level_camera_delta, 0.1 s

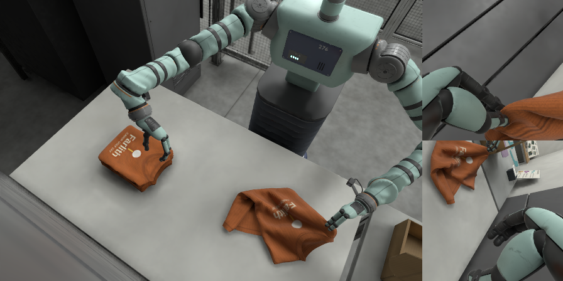R -150 732 417, -18 91 -37, 86 -3 -51, 46, tips 13 10 104, 18 69 105, 3 69 105. L 390 897 253, -59 71 -39, 59 71 39, 0, tips 12 -30 105, 18 -42 105, 3 -43 107. Base. Camera 1028, 2 85 53, 100 -2 0

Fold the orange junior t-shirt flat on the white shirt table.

R499501502500500500499t500499500i500500500m500500500 L497496502500500500500t506458474i497527483m502516490 B500500500
